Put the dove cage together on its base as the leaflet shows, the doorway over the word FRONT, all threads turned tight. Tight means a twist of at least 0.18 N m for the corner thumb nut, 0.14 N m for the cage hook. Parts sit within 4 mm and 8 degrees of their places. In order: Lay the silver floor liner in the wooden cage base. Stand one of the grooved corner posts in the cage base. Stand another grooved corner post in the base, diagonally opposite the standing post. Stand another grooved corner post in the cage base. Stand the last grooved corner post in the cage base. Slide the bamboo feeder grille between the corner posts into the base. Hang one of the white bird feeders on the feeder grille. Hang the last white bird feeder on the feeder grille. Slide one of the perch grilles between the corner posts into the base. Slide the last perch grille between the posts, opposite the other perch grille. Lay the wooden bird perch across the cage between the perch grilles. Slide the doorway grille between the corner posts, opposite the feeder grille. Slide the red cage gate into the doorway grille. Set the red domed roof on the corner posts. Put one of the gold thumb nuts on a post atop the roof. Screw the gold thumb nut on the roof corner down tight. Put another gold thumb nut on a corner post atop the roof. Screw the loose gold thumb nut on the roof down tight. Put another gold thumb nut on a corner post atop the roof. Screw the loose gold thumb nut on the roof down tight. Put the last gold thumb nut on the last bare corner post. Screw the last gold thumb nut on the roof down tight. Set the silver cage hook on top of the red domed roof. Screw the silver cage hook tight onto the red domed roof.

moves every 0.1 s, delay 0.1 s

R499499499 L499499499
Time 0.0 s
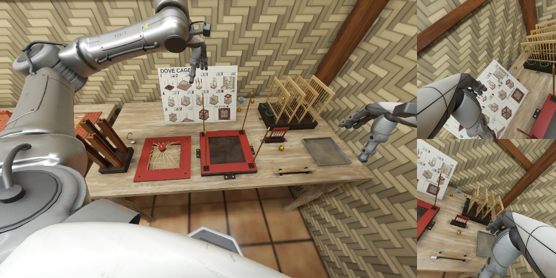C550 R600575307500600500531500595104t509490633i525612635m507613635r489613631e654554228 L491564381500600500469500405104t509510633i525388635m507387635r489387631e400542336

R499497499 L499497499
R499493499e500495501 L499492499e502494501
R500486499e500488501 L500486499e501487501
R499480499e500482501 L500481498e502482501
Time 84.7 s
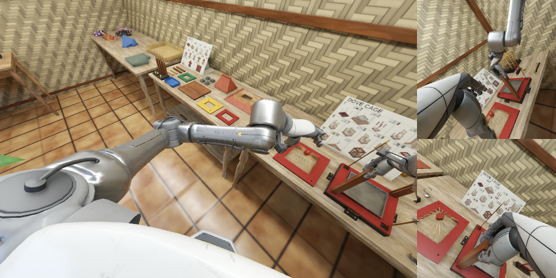C550 R655626306497600499575502567019t515533636i526567636m507568637r489581631e651527215 L582603320534594504407534488104t509510633i525388635m506387635r489387631e462598333

Rt501506498i499493498m500493497
Rt500502499i500498499m500498499
Rt500501500i500501500m500501500
Rt500501500r500501500
Rt500501500i500501500m500501500r500502500
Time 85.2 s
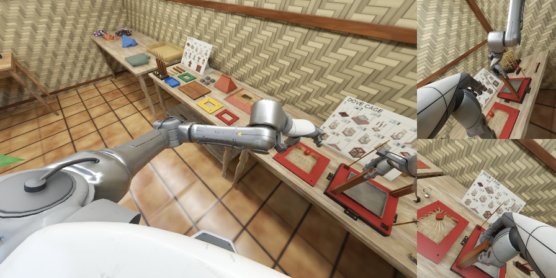C550 R655626306497600499575503567021t515531636i526568636m507569637r489581631e651527215 L582603320534594504407534488104t509510633i525388635m506387635r489387631e461598333

Rt500499500i500501500m500501500
Rt500497500i500503500m500503500r500504500
Rt499494499i499506499m499506499r500506500
Rt499494498i499506499m499507499r500509500
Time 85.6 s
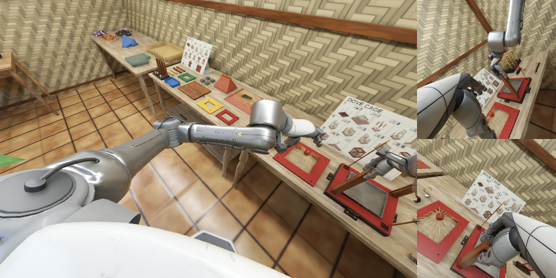C550 R655626306497600499575503567026t515529636i526571636m507572637r489585631e651527215 L582603320534594504407534488104t509510633i525388635m506387635r489387631e462598333

Rt499494498i499507499m500507499r500510500
Rt499494499i499508500m500508500r500510500
Ri500505500m500504500r500506500
Rt500498500i500502500r500502500
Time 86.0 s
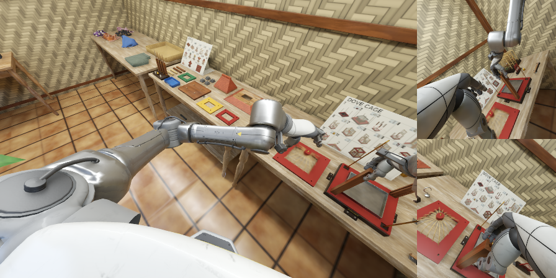C550 R655626306497600499575503567043t514522634i525580636m507582636r489597632e651527215 L582603320534594504407534488104t509510633i525388635m506387635r489387631e462598333

R499497499m500498500r500499500 L497499500
R499488499r500498500 L491499505500499500500
R498476500r500497500 L483498512500498500500
R497464501r500497500 L473498519500498500500e473495506
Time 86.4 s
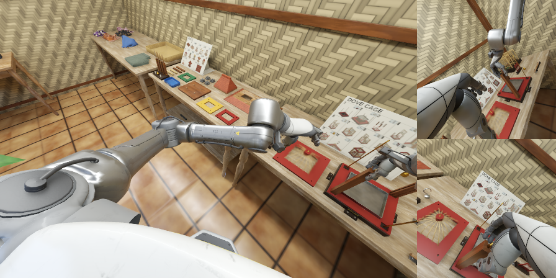C550 R655623306497600499575503567044t514521634i525581635m507581636r489596632e651526214 L580603322534594504407534487104t509510633i525388635m506387635r489387631e460598334

R494458505r500497500 L465499524500497500500e465494507
R486467516r500497500 L461499527500496500500
R478481528r500497500 L461499529500496500500
R472492538r500497500e498494546 L461499530500496500500
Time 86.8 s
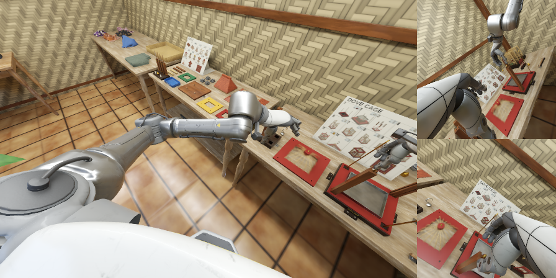C550 R652608312497600500575502567044t514521634i525581635m507580636r489593632e650522212 L566602333534594506408535483104t509510633i525388635m506387635r489387631e446597336

R468498543500499499500r500497500e496495553 L461499531500496500500
R466499544r500497500e493497555 L460499530500496500500
R466499542500500499500r500497500e490500555 L460499529500496501500
R466499541r500497500e487502554 L460498528500496501500
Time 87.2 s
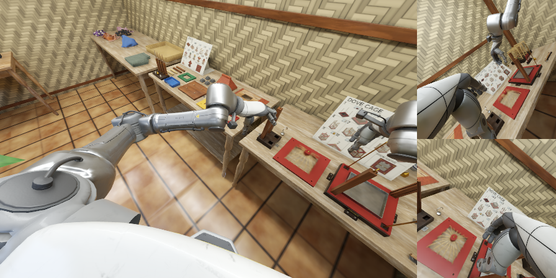C550 R639608330498600499574502567044t514521634i525581635m507580636r489589632e648520232 L549603346534594508409535477104t509510633i525388635m506387635r489387631e427594335

R466500542r500497500e484502553 L460498528500496500500
R467500543501500499500e480502552 L460498529500496500500
R467500543r500497500e478504550 L461499530500496500500
R467499542e476506548 L461499530500496500500
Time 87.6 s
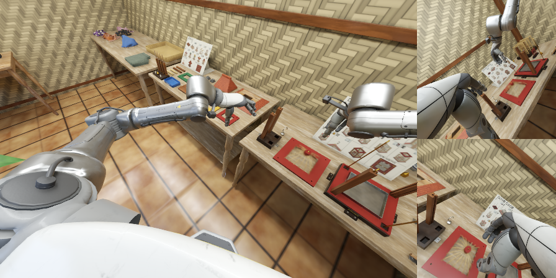C550 R625608349499600499574502567044t514521634i525581635m507580636r489586632e642520254 L532602359533594510410535472104t509510633i525388635m506387635r489387631e410588332

R467499542r500497500e473505546 L461499529500496500500
R467499542501499499500r500497500e470506545 L463499526500496500500
R467499542e468508543 L467498524500496500500
R467499542e466510541 L474499518500497501500
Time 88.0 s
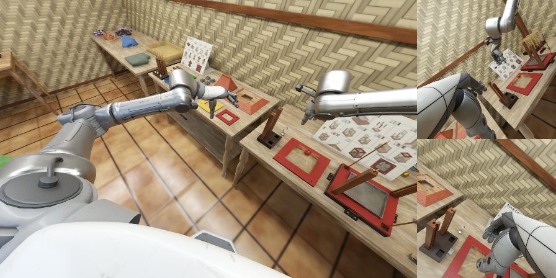C550 R611609368499600499574501567044t514521634i525581635m507580636r489582632e631522274 L516602372533594512412535467104t509510633i525388635m506387635r489387631e397581328

R468500542e463512540 L483499512500498501500
R469500542 L492498506
R470501541
R475508533
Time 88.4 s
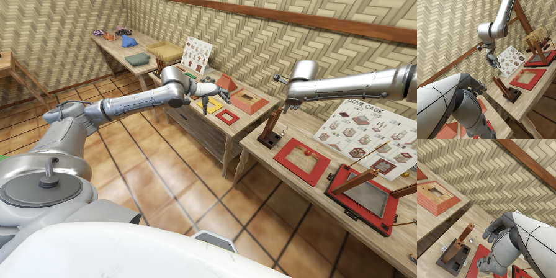C550 R596609387499600499574502567044t514521634i525581635m507580636r489581632e616526290 L509602377532594512413534464104t509510633i525388635m506387635r489387631e392577325

R483515522
R492520510 L501499498
R499520502e492517507
R503513498501500499500e495510504
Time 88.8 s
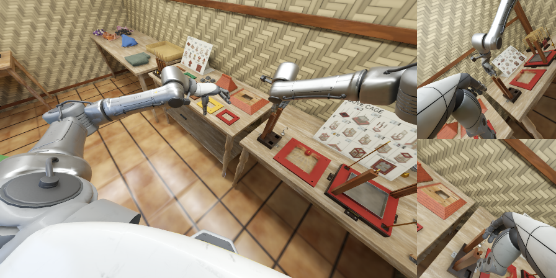C550 R589616396499600499574501567044t514521634i525581635m507580636r489581632e605534299 L509602376532594512413534464104t509510633i525388635m506387635r489387631e392577325

hold
hold
hold
hold
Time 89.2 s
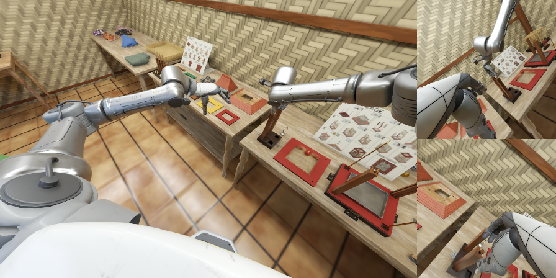C550 R590618396500600499574500567044t514521634i525581635m507580636r489581632e604535300 L509602377532594512413534464104t509510633i525388635m506387635r489387631e392577325

hold
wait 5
R502499498 L502499498
R503499498 L503499498
hold
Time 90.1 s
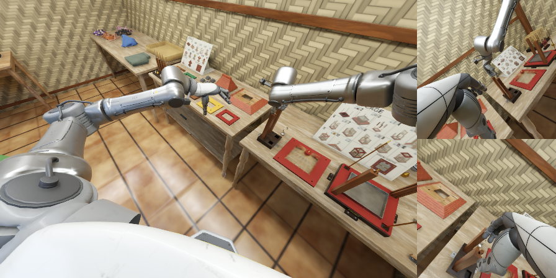C550 R590618396500600499574500567044t514521634i525581635m507580636r489581632e604535299 L510602377532594512413534464104t509510633i525388635m506387635r489387631e392577325

L501499498
hold
R500500498
R500505497
R500512497501500500500
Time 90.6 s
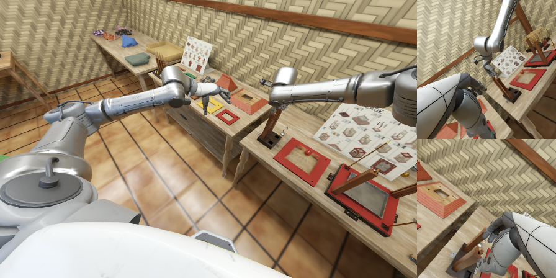C550 R590619396500600499574500567044t514521634i525581635m507580636r489581632e604535299 L510602376532594512413534464104t509510633i525388635m506387635r489387631e393577326

R500517497
R501519498
R501517498
R500513498
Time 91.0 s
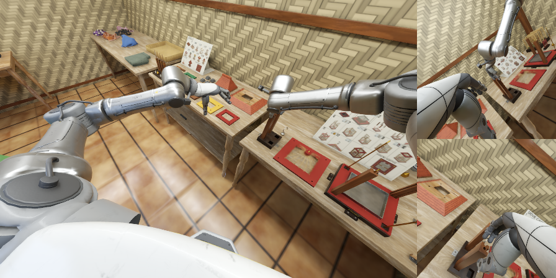C550 R590627395500600500574500567044t514521634i525581635m507580636r489581632e604540300 L510602376532594512413534464104t509510633i525388635m506387635r489387631e392577326

R500508498
hold
hold
Rt501503500i500498500m500497500
Rt502515500i502494501m500493501
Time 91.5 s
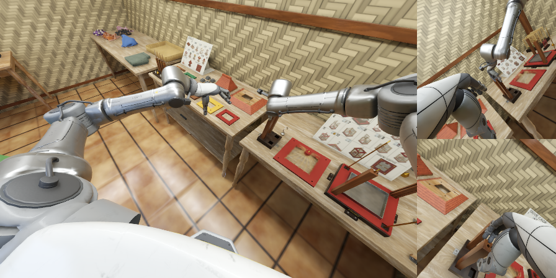C550 R590630395500600500574500567044t514521634i525581635m507580636r489581632e604543300 L510602376532594512413534464104t509510633i525388635m506387635r489387631e392577326

Rt502515501i501494501m500493501
Rt502514500i501494501m500492500
Ri499492500m500491499
Rt501507499i499491499m500490498
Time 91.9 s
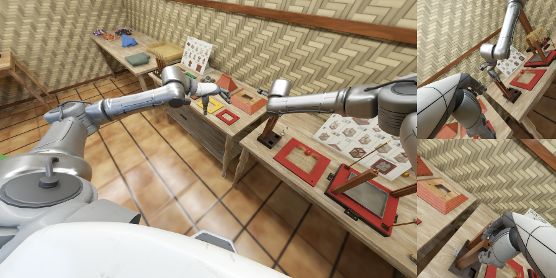C550 R590630395500600500574500567023t516535635i526575637m507573637r489581632e604543300 L510602376532594512413534464104t509510633i525388635m506387635r489387631e392577326

Rt502511497i498490499m500490498
Rt503515496i498489498m500489497
Rt503517496i498488497m500488496
Rt504520494i499488496m499488495
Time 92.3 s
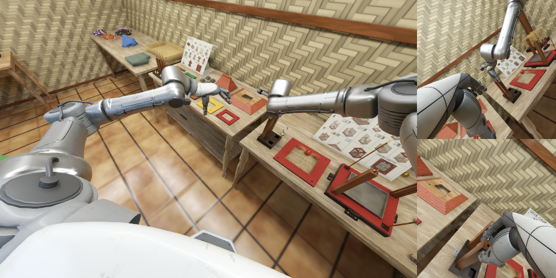C550 R590630395500600500574500567019t516534636i525569637m507569637r489581632e604543300 L510602376532594512413534464104t509510633i525388635m506387635r489387631e392577326

Rt504522494
hold
R501498498 L502499497
R501488498e497492501 L508499492500501500500
